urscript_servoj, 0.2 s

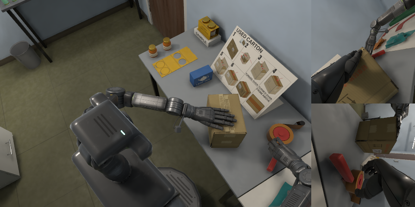R joints 29 37 -18 71 91 -63 -126, 566 -290 87, 71 14 -69, -19 98 0, 60, tips 15 10 125, 21 85 126, 4 85 125, -13 85 122, -28 87 109. L joints 35 37 -60 114 35 -34 14, 423 -9 143, 27 -37 -89, -52 72 -46, 28, tips 51 -105 74, 27 -143 97, 5 -153 102, -18 -144 98, -40 -123 85. Torso joints 357. Base. Camera 36 -223 1123, 25 45 -86, 73 -67 -14
servoj([0.5079, 0.6507, -0.3219, 1.2386, 1.5891, -1.1038, -2.2070]) # right
rq_move(96) # right
set_thumb([0.015, 0.010, 0.125]) # right
set_index([0.021, 0.085, 0.126]) # right
set_middle([0.004, 0.085, 0.125]) # right
set_ring([-0.013, 0.085, 0.122]) # right
set_little([-0.028, 0.087, 0.109]) # right
servoj([0.6076, 0.6495, -1.0447, 1.9942, 0.6118, -0.5963, 0.2494]) # left
rq_move(181) # left
set_thumb([0.051, -0.105, 0.074]) # left
set_index([0.027, -0.143, 0.097]) # left
set_middle([0.005, -0.153, 0.102]) # left
set_ring([-0.018, -0.144, 0.098]) # left
set_little([-0.040, -0.123, 0.085]) # left
set_torso([0.357])
set_base([0.000, 0.000, 0.0000])

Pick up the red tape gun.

servoj([0.5089, 0.6509, -0.3227, 1.2380, 1.5882, -1.1042, -2.2061]) # right
rq_move(95) # right
set_thumb([0.015, 0.010, 0.124]) # right
set_index([0.021, 0.084, 0.126]) # right
set_middle([0.004, 0.084, 0.125]) # right
set_ring([-0.013, 0.084, 0.122]) # right
servoj([0.6138, 0.6485, -1.0553, 1.9864, 0.6204, -0.6126, 0.2453]) # left
rq_move(185) # left
set_thumb([0.050, -0.104, 0.076]) # left
set_index([0.027, -0.142, 0.099]) # left
set_middle([0.006, -0.151, 0.104]) # left
set_little([-0.040, -0.126, 0.079]) # left
set_base([0.000, 0.000, -0.0002])
